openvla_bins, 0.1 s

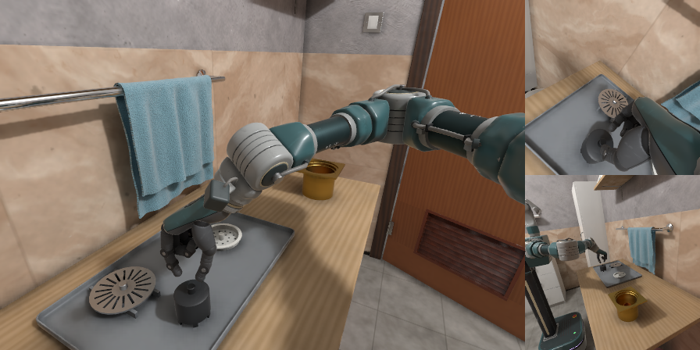R -118 154 449, -5 96 27, -96 -12 24, 13, tips 15 27 124, 15 66 125, 6 44 74, -10 40 66, -21 39 60. Base. Camera 418, 2 -92 -40

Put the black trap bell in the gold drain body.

128 133 130 129 128 127 34 128 128 128 128 128 128 128 128 128 128 128 128 128 128 128 128 128 128
